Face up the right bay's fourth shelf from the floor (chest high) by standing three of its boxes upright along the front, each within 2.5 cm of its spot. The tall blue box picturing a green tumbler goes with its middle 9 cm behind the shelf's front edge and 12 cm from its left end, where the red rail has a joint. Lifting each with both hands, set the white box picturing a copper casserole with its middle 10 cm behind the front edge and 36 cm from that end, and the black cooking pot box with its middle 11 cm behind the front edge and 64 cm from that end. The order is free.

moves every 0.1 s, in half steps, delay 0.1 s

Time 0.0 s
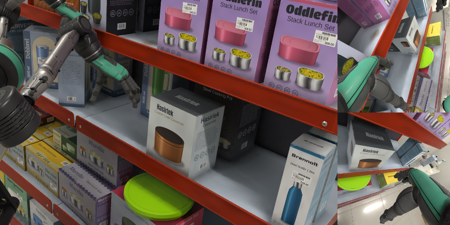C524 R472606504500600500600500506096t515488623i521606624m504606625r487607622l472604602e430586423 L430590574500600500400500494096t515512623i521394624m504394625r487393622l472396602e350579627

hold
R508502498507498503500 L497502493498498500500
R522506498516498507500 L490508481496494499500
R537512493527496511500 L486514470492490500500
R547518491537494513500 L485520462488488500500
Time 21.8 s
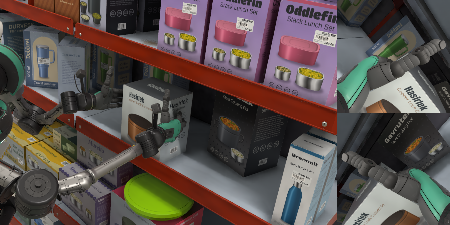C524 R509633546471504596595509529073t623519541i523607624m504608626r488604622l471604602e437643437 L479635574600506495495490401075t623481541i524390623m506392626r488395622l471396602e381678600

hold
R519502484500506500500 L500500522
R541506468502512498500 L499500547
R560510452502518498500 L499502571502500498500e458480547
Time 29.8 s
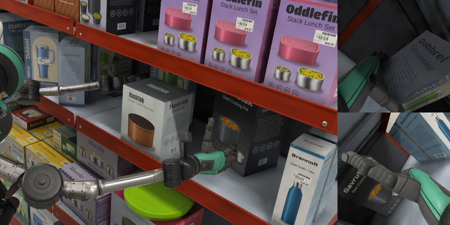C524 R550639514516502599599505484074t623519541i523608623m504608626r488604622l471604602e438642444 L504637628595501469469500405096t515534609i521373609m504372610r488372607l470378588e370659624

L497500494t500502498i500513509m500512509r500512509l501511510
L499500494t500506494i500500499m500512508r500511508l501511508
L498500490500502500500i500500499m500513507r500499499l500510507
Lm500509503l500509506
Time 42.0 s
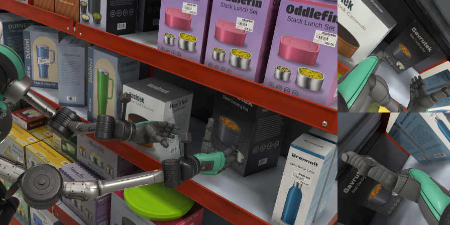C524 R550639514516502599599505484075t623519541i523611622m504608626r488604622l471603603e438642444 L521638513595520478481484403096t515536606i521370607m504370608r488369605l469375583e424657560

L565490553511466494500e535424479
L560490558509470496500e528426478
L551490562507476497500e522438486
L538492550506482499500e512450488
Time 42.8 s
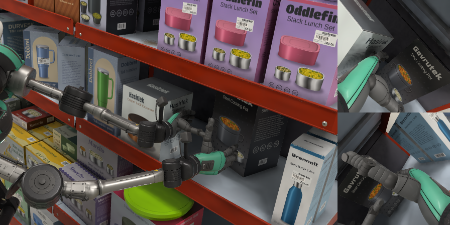C524 R550639514516502599599505484075t623519541i523611622m504608626r488604622l471603603e438642444 L541636533598515514514495401096t515536606i521370607m504370608r488369605l469375583e434633554

hold
Lt503498504i502504505m500504506r498504505l495505506
Lt506490511l497506507
Lt507481515i501504505r499504505l499504505
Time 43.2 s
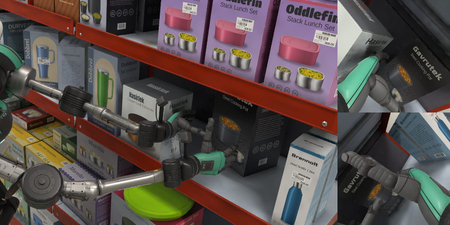C524 R550639514516502599599505484075t623519541i523611622m504608626r488604622l471603603e438642444 L541636533598515514514495401096t518534610i523372610m504372612r486372608l466379588e434633554

Lt506482512i500505504m500504505r500504505l503503504
Lt507486507i499505504m500505505r500505505l503503503
Lt511493502i500505504m500505505r500506505l502505505
Lt514497500i500505504m500505505r501509505l501504504
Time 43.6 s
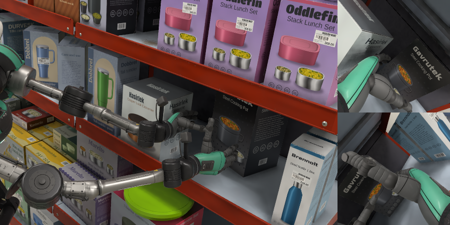C524 R550639514516502599599505484075t623519541i523611622m504608626r488604622l471603603e438642444 L541636533598515513514495401096t527515622i522378615m504378618r486377614l469383592e434633554

Lt514499499i500505504m500505505r501509505l501504504
Lt512500498i499505503m500505504r501508504l502506505
Lt514500497i499506503l502507505
Lt514500496l502507505
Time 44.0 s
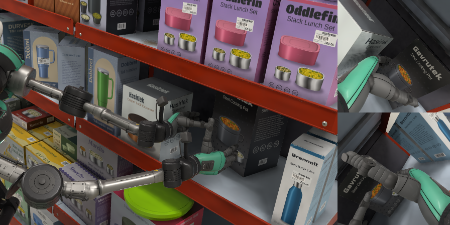C524 R550639514516502599599505484075t623519541i523611622m504608626r488604622l471603603e438642444 L541636533598515513514495401096t542514621i522383619m504383623r487386619l470388597e434633554

Lt514499496i500503502l501506504
Lt514499495i500503502
R500498500 Lt513499495i500501501
L500498500t513498494
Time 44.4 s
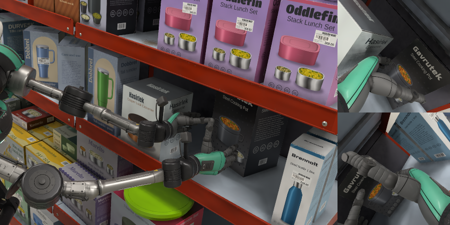C524 R550639514516502599599505484075t623519541i523611622m504608626r488604622l471603603e438642444 L541636533598515513514495401096t562513614i522388622m504384623r487387619l472395602e434633554

Re501506496 Lt513498494e502502500
Re503510493 Lt512498493e502508500
R500500500e502512491 Lt511498494e502514502
Re504508491 Lt511498493e504512501
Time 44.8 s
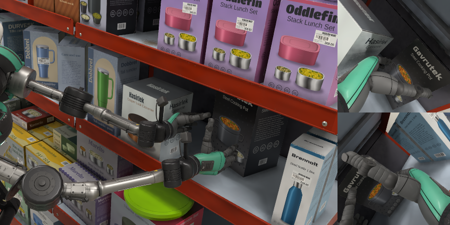C524 R550639514516502599599505484075t623519541i523611622m504608626r488604622l471603603e439643443 L541636533598515513514495401096t578510606i522388621m504384623r487387619l472396602e435635554

Re504510489 Lt508498494e504514501
R498496500e504512489 Lt511497492e504514501
Re506514487 L498496500t511497491e507516503
R500496500e506514487 Lt509497492e507518503
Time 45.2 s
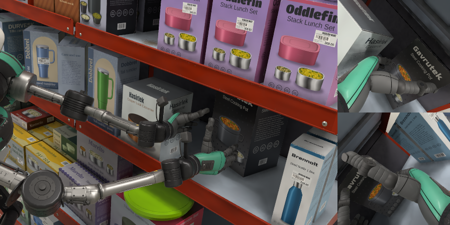C524 R550639514516502599599505484075t623519541i523611622m504608626r488604622l471603603e440646441 L541636533598515514514495401096t591507597i522388621m504384623r487387619l472396602e436637554

Re508516486 Lt510496491e507522503
Re508514486 Lt509496490e509520502
Re507516484 Lt508496491e509522502
R500496500e509516484 Lt508496491e509524502
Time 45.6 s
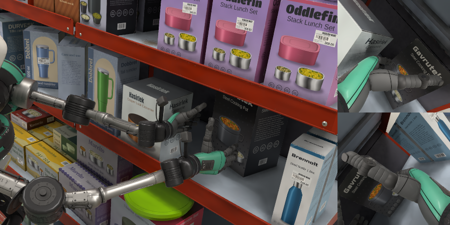C524 R550639514516502599599505484075t623519541i523611622m504608626r488604622l471603603e441649438 L541636533598515513514495401096t602502586i522388621m504384623r487387619l472396602e437642555

Re509516484 Lt506497493e509526502
Re509514484 Lt506496492e511524502
R498496500502500498500e510516486 Lt507495489e510524500
R500496500e508514486 L498498498t507495488e510524500
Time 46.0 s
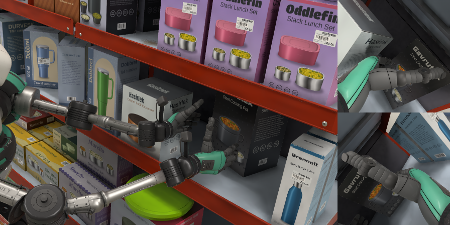C524 R550639514516502599599505484075t623519541i523611622m504608626r488604622l471603603e443653435 L542636533598515514514496401096t610497575i522388621m504384623r487387619l472395602e439648556

Re508514488 L498498498t507495488e510524500
Re508514490 Lt506495489e510524500
Re508514490 Lt505494489l501500500e510522500
Re508514490 Lt505493487e510520500
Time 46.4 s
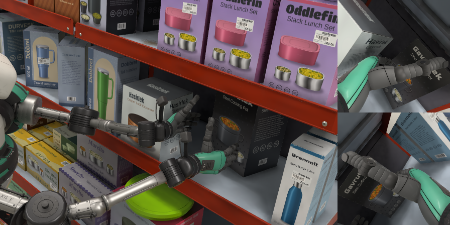C524 R550638514516502599599505484075t623519541i523611622m504608626r488604622l471603603e445656432 L541635533598515514514496401090t618491560i522388621m504384623r487387619l471396602e441653556

Re508514490 Lt504493487e510522500
Re508514490 Lt504493487e510522498
Re509514492 Lt502495489e510522498
Re509516492 L498500500e510522498
